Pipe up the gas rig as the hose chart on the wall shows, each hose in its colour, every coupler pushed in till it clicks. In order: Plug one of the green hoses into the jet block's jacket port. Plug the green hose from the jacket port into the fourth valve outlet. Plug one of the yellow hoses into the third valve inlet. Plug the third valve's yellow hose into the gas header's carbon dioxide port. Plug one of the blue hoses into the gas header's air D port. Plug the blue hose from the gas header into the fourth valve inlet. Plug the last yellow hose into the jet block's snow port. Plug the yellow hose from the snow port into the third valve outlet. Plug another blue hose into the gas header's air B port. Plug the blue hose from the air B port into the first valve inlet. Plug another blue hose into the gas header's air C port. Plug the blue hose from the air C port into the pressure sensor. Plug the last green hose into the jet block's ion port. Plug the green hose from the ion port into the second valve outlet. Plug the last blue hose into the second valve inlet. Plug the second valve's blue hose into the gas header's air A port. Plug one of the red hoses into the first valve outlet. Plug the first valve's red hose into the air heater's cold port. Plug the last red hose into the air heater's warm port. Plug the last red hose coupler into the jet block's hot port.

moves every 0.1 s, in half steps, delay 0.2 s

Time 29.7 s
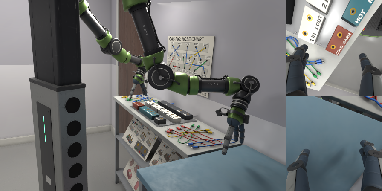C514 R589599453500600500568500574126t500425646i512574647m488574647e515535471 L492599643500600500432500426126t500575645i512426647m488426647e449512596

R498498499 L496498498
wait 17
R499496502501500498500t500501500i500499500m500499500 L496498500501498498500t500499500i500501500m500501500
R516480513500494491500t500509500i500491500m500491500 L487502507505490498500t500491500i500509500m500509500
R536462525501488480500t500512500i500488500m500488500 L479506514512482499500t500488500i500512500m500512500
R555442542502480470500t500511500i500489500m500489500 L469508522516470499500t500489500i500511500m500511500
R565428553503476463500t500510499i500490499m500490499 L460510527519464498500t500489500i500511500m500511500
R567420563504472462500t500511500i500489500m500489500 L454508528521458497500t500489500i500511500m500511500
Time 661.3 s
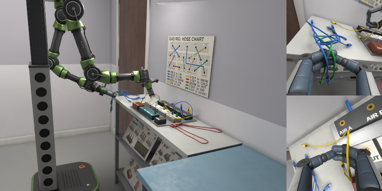C514 R518603663537586534514532406000t500496629i512503630m488502631e418554599 L447612686589540522532481407000t500504629i512498631m488497630e316551692

R479500545477486493500
R479500545478486495500
R480500544477486497500
R483500538481488497500
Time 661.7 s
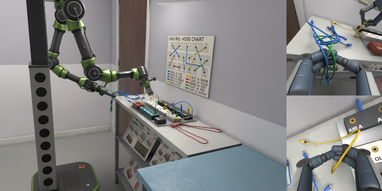C514 R515603670539589525522518404000t500496629i512503630m488502631e419553602 L447612686589540522532481407000t500504629i512498631m488497630e316551692

R485498530485492499500
R489500517491494500500
hold
hold
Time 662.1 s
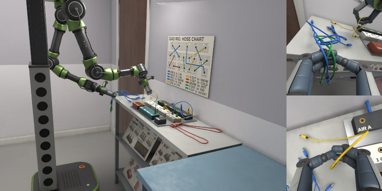C514 R512604677539590518529506405000t500496629i512503630m488502631e421552606 L447612686589540522532481407000t500504629i512498631m488497630e316551692

R497498501500500500500
hold
hold
hold
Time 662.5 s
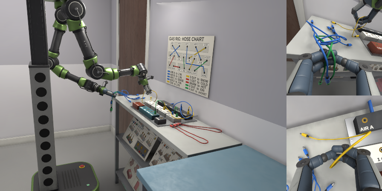C514 R512604678538591516530504405000t500496629i512503630m488502631e422552607 L447612686589540522532481407000t500504629i512498631m488497630e316551692

hold
hold
hold
hold
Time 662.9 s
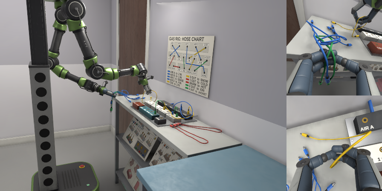C514 R512604678539591516530504405000t500496629i512503630m488502631e422552607 L447612686589540522532481407000t500504629i512498631m488497630e316551692

hold
hold
hold
hold
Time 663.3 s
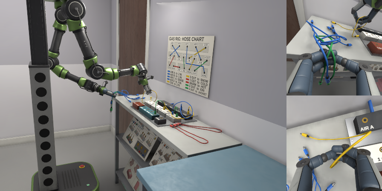C514 R512604678539591516530504405000t500496629i512503630m488502631e422552607 L447612686589540522532481407000t500504629i512498631m488497630e316551692

hold
hold
hold
hold
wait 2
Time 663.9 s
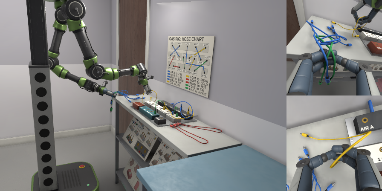C514 R512604678539591516530504405000t500496629i512503630m488502631e422552607 L447612686589540522532481407000t500504629i512498631m488497630e316551692

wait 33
R490496493501506503500
R481492484504514506500
R470490476505524512500
R462486469506530514500
R456486467505534516500
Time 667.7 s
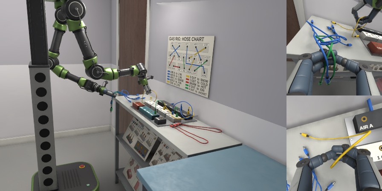C514 R511603677538591516527505404000t500496629i512503630m488502631e421552606 L447612686589540522532481407000t500504629i512498631m488497630e316551692

R456486467505534516500
R463488472504530513500
R471490478503522511500
R480494486501514507500
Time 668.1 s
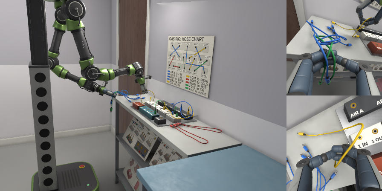C514 R503601671532594512507511401000t500496629i512503630m488502631e413555601 L447612686589540522532481407000t500504629i512498631m488497630e316551692

hold
hold
hold
hold
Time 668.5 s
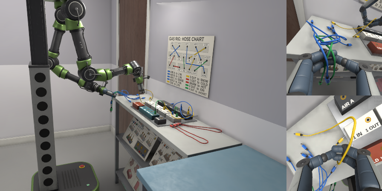C514 R500600669529595511498512401000t500496629i512503630m488502631e411555600 L447612686589540522532481407000t500504629i512498631m488497630e316551692

hold
hold
hold
hold
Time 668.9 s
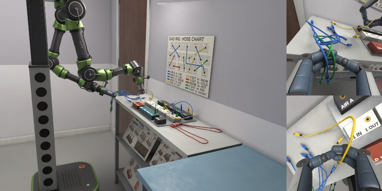C514 R500600669529595510498511401000t500496629i512503630m488502631e411555600 L447612686589540522532481407000t500504629i512498631m488497630e316551692

Rt500499501i500502502m500501501
Rt500481510i500519510m500519509
Rt500468512i500531513m500528510
Rt500465510i500534509m500537510
Rt500475505i500525505
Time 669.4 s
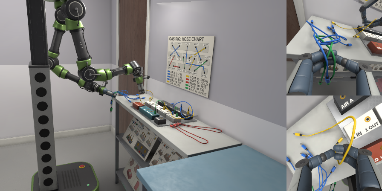C514 R500600669529595510498511401006t500488635i512511636m488510636e411555600 L447612686589540522532481407000t500504629i512498631m488497630e316551692

hold
Rm500506501
hold
hold
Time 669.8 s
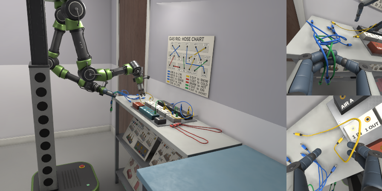C514 R500600669529595510498511401066t500458643i512541644m488541644e411555600 L447612686589540522532481407000t500504629i512498631m488497630e316551692

hold
hold
R496486494
R495472488500496500500
R493454483498494499500
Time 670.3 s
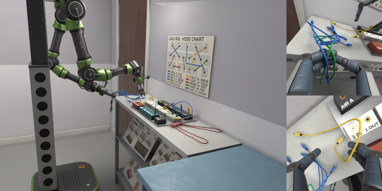C514 R500600669529595510498511401068t500457643i512542644m488542644e411555600 L447612686589540522532481407000t500504629i512498631m488497630e316551692

R489444481498492499500
R488438480496492498500
R487440482498492499500
R491456487
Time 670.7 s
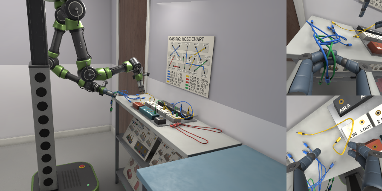C514 R499593667529595511502511401068t500457643i512542644m488542644e410556600 L447612686589540522532481407000t500504629i512498631m488497630e316551692

hold
R497490496
hold
hold
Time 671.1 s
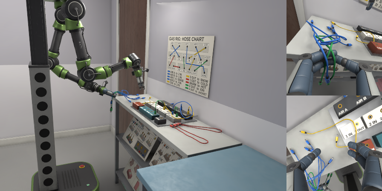C514 R498587665529595511505510401068t500457643i512542644m488542644e410556599 L447612686589540522532481407000t500504629i512498631m488497630e316551692

hold
R500472504495494493500t500509489i500492489m500492489
R502448510490488484500t500512487i500488487m500488487
R503440520484478469500t500512488i500489488m500489488
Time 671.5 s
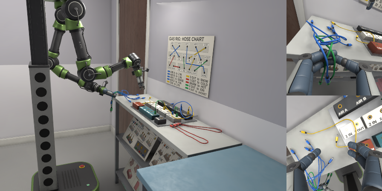C514 R498586665529595511505510401064t500459641i512540643m488540642e410556599 L447612686589540522532481407000t500504629i512498631m488497630e316551692

R502452526478470460500t500510494i500490494m500490494
R503470529474464453500t500509498i500491498m500491498
R505484530473460452500t500512500i500487500m500488500
R507492530473460452500t500503499i500498499m500498499
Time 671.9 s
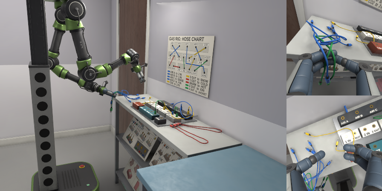C514 R499578668543590507518499402038t500472630i512527631m488527631e411555601 L447612686589540522532481407000t500504629i512498631m488497630e316551692

R507498530471460451500t500511495i500492497m500492497
R506500528471458451500t500503500i500498500m500498500
R506502528473458452500t500510496i500492498m500492498
R507502526472458454500t500500503i500499502m500499502
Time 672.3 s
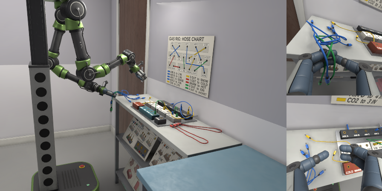C514 R501577673565576506536476410020t500482627i512519629m488519629e408556601 L447612686589540522532481407000t500504629i512498631m488497630e316551692

R507502526472458454500t500505498i500496499m500496499
R507502526469456455500t500497502i500501501m500501501
R507502526468456457500t500498502
R509502527468456457500m500501501
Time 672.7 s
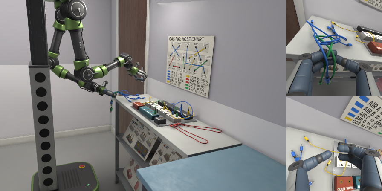C514 R503577678581558512546451426012t500486627i512515630m488515630e406556600 L447612686589540522532481407000t500504629i512498631m488497630e316551692

R509500527467456459500t500498501
R508500524467456459500
R508500524466456460500
R508502524466456460500
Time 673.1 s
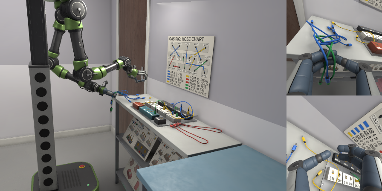C514 R505577683588539526547425453016t500483629i512516630m488516630e404556600 L447612686589540522532481407000t500504629i512498631m488497630e316551692

R510502525465456462500
R510500525463456463500
R512500524462456465500
R512498524462454465500
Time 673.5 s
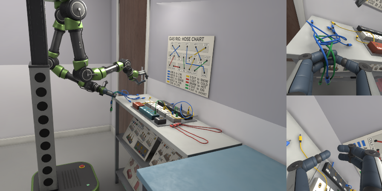C514 R507577687587527540539411477016t500483629i512516630m488516630e404556600 L447612686589540522532481407000t500504629i512498631m488497630e316551692

R512498524461454467500
R511498523461454467500
R510498525460454468500
R512498524460454468500
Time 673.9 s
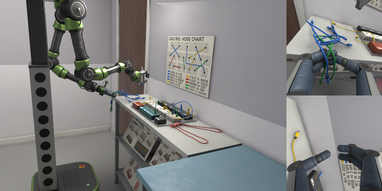C514 R509577692580521557522403505016t500483629i512516630m488516630e406556601 L447612686589540522532481407000t500504629i512498631m488497630e316551692

R512496524460454468500
R512498524459454470500
R511496526456454471500
R511496526456454471500
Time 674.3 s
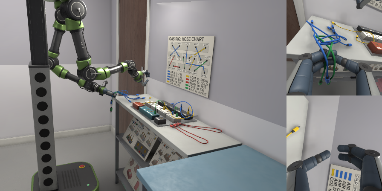C514 R511577697565523573497406533016t500483629i512516630m488516630e411555605 L447612686589540522532481407000t500504629i512498631m488497630e316551692

R511496526455456473500
R512496524457456474500
R513496527455456473500
R514496525455454475500
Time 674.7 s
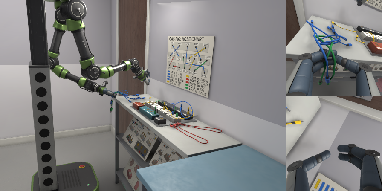C514 R513577702549534580472419551016t500483629i512516630m488516630e416553609 L447612686589540522532481407000t500504629i512498631m488497630e316551692

R513496527455454475500
R513494527454454476500
R511494528454456476500
R511496528454456476500
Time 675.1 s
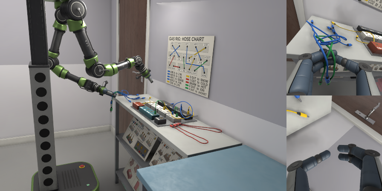C514 R515577706535546581450436558016t500483629i512516630m488516630e421551613 L447612686589540522532481407000t500504629i512498631m488497630e316551692

R511498528453458478500
R508500524460464482500
R506502519467472485500
R503502511480482490500
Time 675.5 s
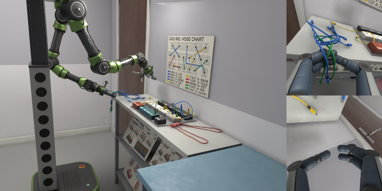C514 R517577711522565573426462556016t500483629i512516630m488516630e429545622 L447612686589540522532481407000t500504629i512498631m488497630e316551692

hold
hold
hold
hold
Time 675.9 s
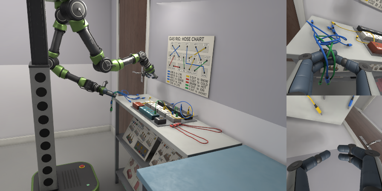C514 R517577712519571568421470553016t500483629i512516630m488516630e430544624 L447612686589540522532481407000t500504629i512498631m488497630e316551692

hold
R498532499
R498566499
R497604496
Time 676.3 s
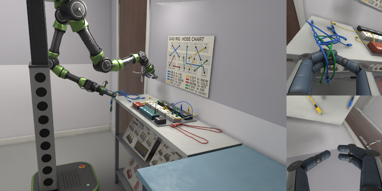C514 R517578713519570568421470553016t500483629i512516630m488516630e430544624 L447612686589540522532481407000t500504629i512498631m488497630e316551692

R497622496
R497634496
R499636497
R496618498
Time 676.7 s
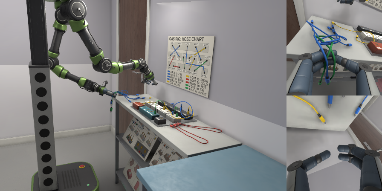C514 R517597712519571568421470553016t500483629i512516630m488516630e430544624 L447612686589540522532481407000t500504629i512498631m488497630e316551692

R498590499
R496554498
hold
hold
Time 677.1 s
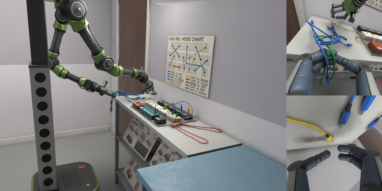C514 R517614713519570568421470553016t500483629i512516630m488516630e433541627 L447612686589540522532481407000t500504629i512498631m488497630e316551692

R499500497
hold
hold
hold
hold
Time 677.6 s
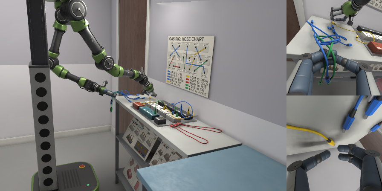C514 R517615712519570568421470553016t500483629i512516630m488516630e434541627 L447612686589540522532481407000t500504629i512498631m488497630e316551692

hold
hold
hold
hold
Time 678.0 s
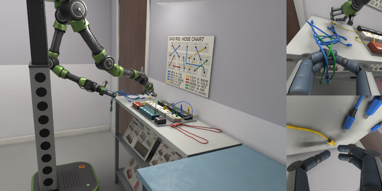C514 R517615712519570568421470553016t500483629i512516630m488516630e434541628 L447612686589540522532481407000t500504629i512498631m488497630e316551692

hold
hold
R498510499
R498522499500498500500
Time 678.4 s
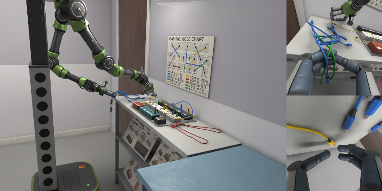C514 R517615712519570568421470553016t500483629i512516630m488516630e434541628 L447612686589540522532481407000t500504629i512498631m488497630e316551692

R498528499
R498526499
hold
hold
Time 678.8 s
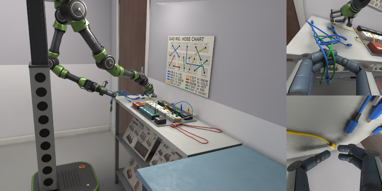C514 R517618712519571568420470553016t500483629i512516630m488516630e435540629 L447612686589540522532481407000t500504629i512498631m488497630e316551692

hold
hold
hold
hold
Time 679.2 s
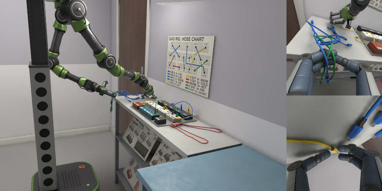C514 R517620713519570568420470552016t500483629i512516630m488516630e436539630 L447612686589540522532481407000t500504629i512498631m488497630e316551692

hold
R501500498
hold
hold
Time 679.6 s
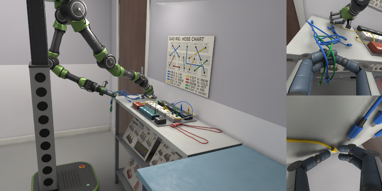C514 R517620713519571568420470552016t500483629i512516630m488516630e436538630 L447612686589540522532481407000t500504629i512498631m488497630e316551692

R499498497
hold
hold
hold
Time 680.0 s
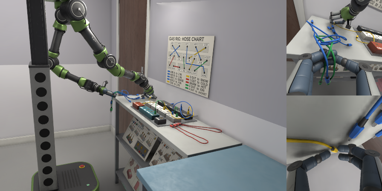C514 R517620713519570568420470552016t500483629i512516630m488516630e436538630 L447612686589540522532481407000t500504629i512498631m488497630e316551692

Rt500503500i500497500m500497500
R498500499t500505500i500496500m500495500
R498502499i500496500
R498502499t500505500i500495500m500495500
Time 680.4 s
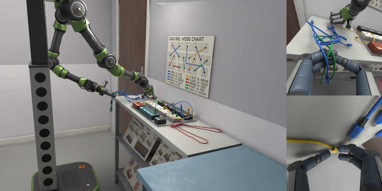C514 R517620712519571568420470552015t500483629i512515630m488516630e436538630 L447612686589540522532481407000t500504629i512498631m488497630e316551692

Rt500505500i500496500m500495500
Rt500499500i500500501m500495500
Rt500499500m500495500
Rt500502499i500499500m500500499
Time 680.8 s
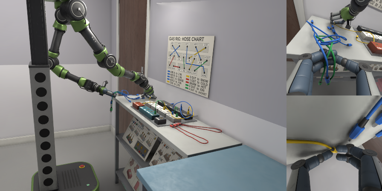C514 R517621713519570568420470552005t500488630i512512630m488510631e437538630 L447612686589540522532481407000t500504629i512498631m488497630e316551692

Rt500505498i500498499m500500499
Rt500507497i500496498m500499498
Rt500505497
Rt500504498
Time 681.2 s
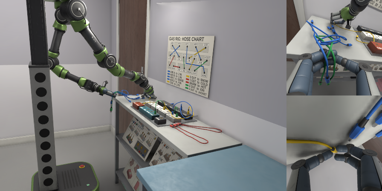C514 R517621713519571568420470552003t500489629i512512630m488507630e437538630 L447612686589540522532481407000t500504629i512498631m488497630e316551692

R499492497
R498484499
R498472499t500502499i500495498
R498466499t500500501i500496498m500501501
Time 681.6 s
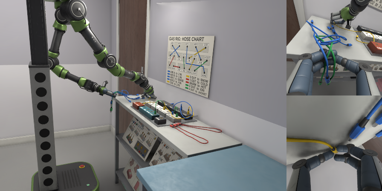C514 R517621712519571568420470552001t500491628i512513631m488506629e437538630 L447612686589540522532481407000t500504629i512498631m488497630e316551692

R497474496m500502501
R497484496
Rt500501499
hold
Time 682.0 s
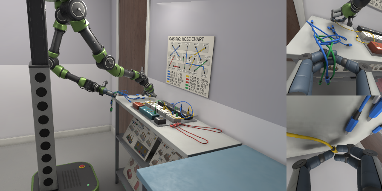C514 R517616713519571568420470552002t500490630i512513631m488506629e434540628 L447612686589540522532481407000t500504629i512498631m488497630e316551692

hold
R498498499
hold
hold
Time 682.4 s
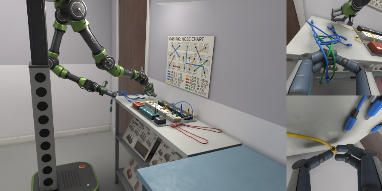C514 R517616712519571568420470552003t500490629i512513631m488507630e434540628 L447612686589540522532481407000t500504629i512498631m488497630e316551692

hold
hold
hold
hold
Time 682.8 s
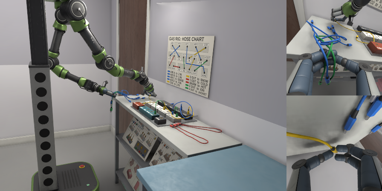C514 R517616712519571568420470552003t500490629i512513631m488507630e434540628 L447612686589540522532481407000t500504629i512498631m488497630e316551692

hold
hold
hold
hold
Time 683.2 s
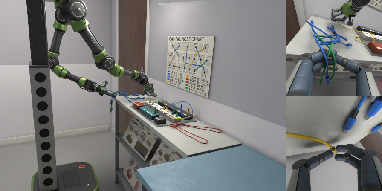C514 R517616712519571568420470552003t500490629i512513631m488507630e434540628 L447612686589540522532481407000t500504629i512498631m488497630e316551692

hold
hold
hold
hold
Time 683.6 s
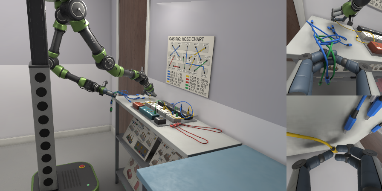C514 R517616712519571568420470552003t500490629i512513631m488507630e434540628 L447612686589540522532481407000t500504629i512498631m488497630e316551692

hold
R502476492506510505500
R505454482512520511500t500503498i500495497m500498499
R508440471522534518500t500506496i500493496m500496498
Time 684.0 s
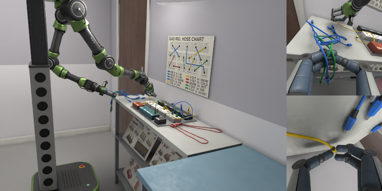C514 R517616712519570568420470552003t500490629i512513631m488507630e434541628 L447612686589540522532481407000t500504629i512498631m488497630e316551692

R509438460529544522500t500508495i500491495m500495497
R512444454533550524500t500507496m500496498
R513448453535554524500
R515454454536554525500t500507497i500488494m500497499
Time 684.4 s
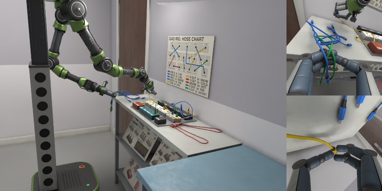C514 R519608709524565572432459561000t500491628i512513631m488504628e431544623 L447612686589540522532481407000t500504629i512498631m488497630e316551692

R515458454536554525500t500505498i500490494m500499500
R515462454536554525500i500489494
R515462454536554525500m500499500
R513464453536554525500i500488493
